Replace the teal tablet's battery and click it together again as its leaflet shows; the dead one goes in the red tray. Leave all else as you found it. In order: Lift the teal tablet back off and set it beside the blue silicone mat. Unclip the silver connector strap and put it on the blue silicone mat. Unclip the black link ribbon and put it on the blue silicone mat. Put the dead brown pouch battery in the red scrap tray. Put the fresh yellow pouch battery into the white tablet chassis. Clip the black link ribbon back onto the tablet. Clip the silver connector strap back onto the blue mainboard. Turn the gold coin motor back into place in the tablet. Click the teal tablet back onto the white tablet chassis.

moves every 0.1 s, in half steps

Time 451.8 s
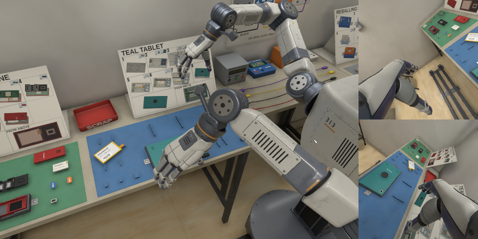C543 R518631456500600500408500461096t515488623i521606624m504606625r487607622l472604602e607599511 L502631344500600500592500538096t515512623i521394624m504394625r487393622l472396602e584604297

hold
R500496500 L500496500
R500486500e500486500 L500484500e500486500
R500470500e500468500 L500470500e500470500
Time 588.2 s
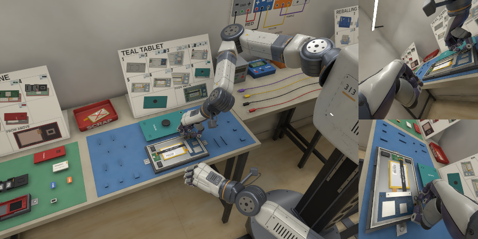C543 R512686422500600500402500522006t517531606i518561608m506543575r490541566l478540560e558617495 L511677368447577537563564456000t521456580i518452624m506457574r490459566l478461560e611656283

Rt500502500i500499500m499500500r500499500
Rt500501499i500498499m500500499r500500499l501500499
Rt500501500i500501500m500500501r500499500l501499500
hold
R500506500r500500501
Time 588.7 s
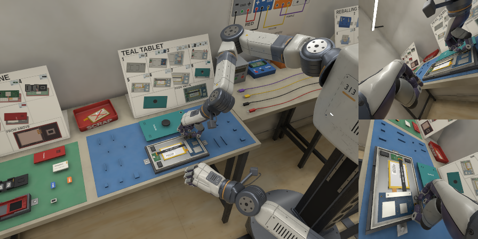C543 R512686422500600500402500522004t517533606i518561607m506543574r490540566l479539559e558617495 L511677369447577537563564456000t521456580i518452624m506457574r490459566l478461560e611656283

R500510500
R500510500
R500508498
R500506498
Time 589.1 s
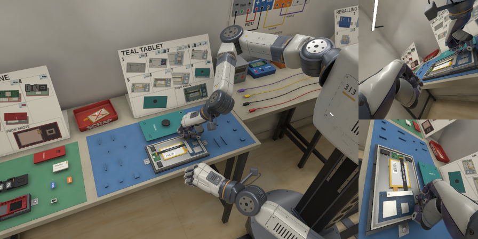C543 R512688422500600500402500522004t517533606i518561607m506544575r490540566l479539560e558618495 L511677369447577537563564456000t521456580i518452624m506457574r490459566l478461560e611656283

R500504500
hold
Ri500500501
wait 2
R498502500
R496502501
R494504501
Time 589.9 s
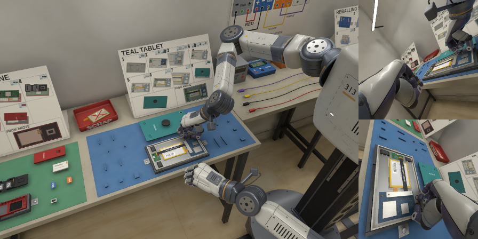C543 R512688422500600500402500522004t517533606i518560608m506543575r490540566l479539560e558618495 L511677368447577537563564456000t521456580i518452624m506457574r490459566l478461560e611656283

R492504501
hold
Ri499502501
hold
hold
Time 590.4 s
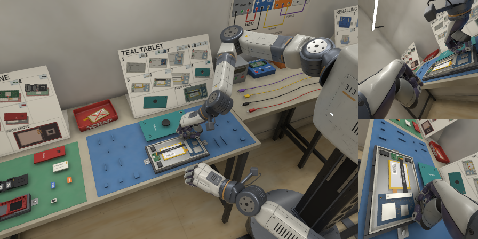C543 R511688422500600500402500522004t517533606i518560608m506544575r490540566l479539560e558618495 L511677368447576537563564456000t521456580i518452624m506457574r490459566l478461560e611656283

R500498502500500502500i499502501
R502494502501500504500
R506494499503500508500
R512496498504500509500i500500499
